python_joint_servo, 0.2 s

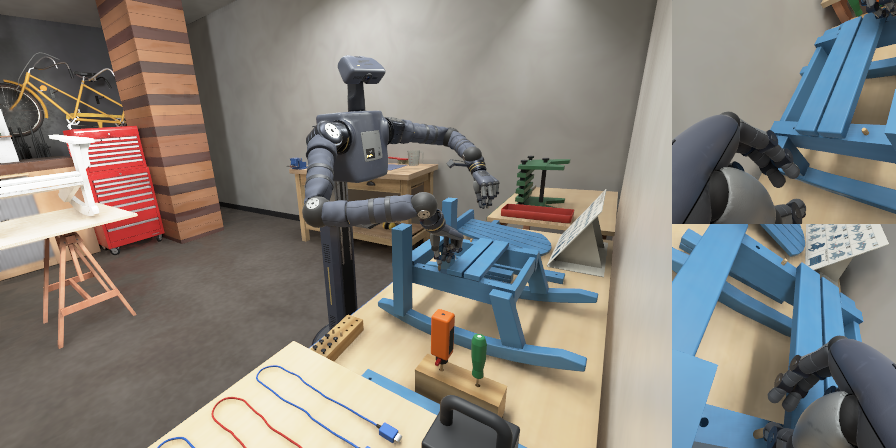R joints 34 43 -37 90 81 -73 -53, 519 -212 233, 1 0 -100, 24 97 0, 16, tips 15 31 124, 24 62 126, 6 63 125, -10 40 66, -22 39 59. L joints 68 65 -87 117 62 -34 17, 504 178 312, 13 -12 -98, -72 68 -17, 17, tips 15 -31 124, 24 -62 125, 6 -63 125, -10 -40 66, -21 -39 60. Torso joints 802. Base. Camera 916 -1109 664, -65 70 -30, 75 66 -7
right.servo_j([0.598, 0.743, -0.641, 1.567, 1.411, -1.268, -0.926])
right.gripper.move(0.016)
right.move_thumb(0.015, 0.031, 0.124)
right.move_index(0.024, 0.062, 0.126)
right.move_middle(0.006, 0.063, 0.125)
right.move_ring(-0.010, 0.040, 0.066)
right.move_little(-0.022, 0.039, 0.059)
left.servo_j([1.193, 1.127, -1.510, 2.036, 1.077, -0.594, 0.303])
left.gripper.move(0.017)
left.move_thumb(0.015, -0.031, 0.124)
left.move_index(0.024, -0.062, 0.125)
left.move_middle(0.006, -0.063, 0.125)
left.move_ring(-0.010, -0.040, 0.066)
left.move_little(-0.021, -0.039, 0.060)
torso.move(0.802)
base.move(0.000, 0.000, 0.000)

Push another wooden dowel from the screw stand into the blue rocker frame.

right.servo_j([0.582, 0.721, -0.653, 1.515, 1.404, -1.245, -0.967])
right.move_little(-0.021, 0.039, 0.059)
left.servo_j([1.196, 1.118, -1.511, 2.022, 1.088, -0.595, 0.294])
left.move_thumb(0.016, -0.030, 0.124)
left.move_index(0.024, -0.063, 0.125)
left.move_ring(-0.010, -0.040, 0.067)
torso.move(0.801)
